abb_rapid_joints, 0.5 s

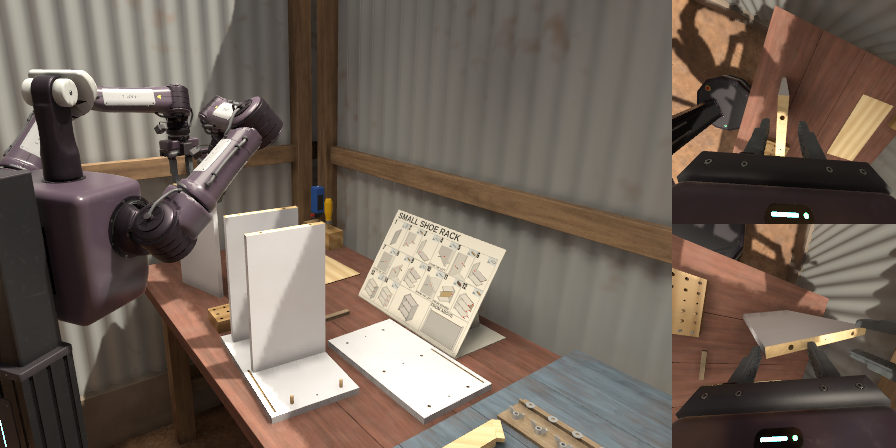R joints 134 21 -117 86 -53 44 2, 543 1 337, 9 39 -91, 20 89 40, 66. L joints 142 1 -144 65 -72 66 30, 572 120 363, 1 0 -100, 95 -31 1, 40. Torso joints 630. Base. Camera -668 -874 711, 89 34 -31, 36 -93 1
T_ROB_R: MoveAbsJ [133.8,21.0,-116.6,86.4,-53.2,44.1,2.2], vmax, fine, tool0;
T_ROB_R: g_MoveTo 66.1;
T_ROB_L: MoveAbsJ [142.0,1.2,-143.7,65.1,-72.5,66.5,30.4], vmax, fine, tool0;
T_ROB_L: g_MoveTo 40.2;
Set_torso [630.3];
Set_base [0.0,0.0,0.0];

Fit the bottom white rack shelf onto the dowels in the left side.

T_ROB_R: MoveAbsJ [133.8,20.7,-116.9,86.5,-53.5,44.2,2.1], vmax, fine, tool0;
T_ROB_R: g_MoveTo 65.3;
T_ROB_L: MoveAbsJ [135.5,6.7,-134.6,73.0,-69.6,53.2,40.4], vmax, fine, tool0;
